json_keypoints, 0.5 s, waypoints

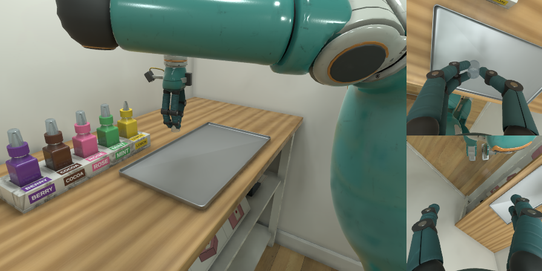R 294 -84 1161, 0 0 -100, 0 100 0, 126, tips 0 -75 146, 12 74 147, -12 74 147. L 396 389 934, 0 0 -100, 83 -56 0, 14, tips 0 16 145, 12 -15 147, -12 -14 146. Base. Camera -246 528 1170, 87 -30 -39, -31 -95 3
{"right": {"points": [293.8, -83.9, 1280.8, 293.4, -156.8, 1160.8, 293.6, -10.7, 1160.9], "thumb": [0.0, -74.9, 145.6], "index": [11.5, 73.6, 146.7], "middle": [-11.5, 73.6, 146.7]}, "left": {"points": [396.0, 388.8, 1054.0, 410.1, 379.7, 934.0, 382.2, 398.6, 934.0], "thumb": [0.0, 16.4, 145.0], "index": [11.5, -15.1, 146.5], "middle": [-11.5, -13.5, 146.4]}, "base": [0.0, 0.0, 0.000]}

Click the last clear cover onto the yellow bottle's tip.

{"right": {"points": [292.9, -83.2, 1281.1, 292.9, -156.1, 1161.0, 293.1, -10.0, 1161.2]}, "left": {"points": [480.9, 455.5, 1094.0, 490.8, 453.5, 974.0, 471.5, 458.5, 974.0], "thumb": [0.0, 5.3, 140.9], "index": [11.5, -5.1, 143.5], "middle": [-11.5, -5.5, 143.4]}, "base": [0.4, 0.1, -0.001]}
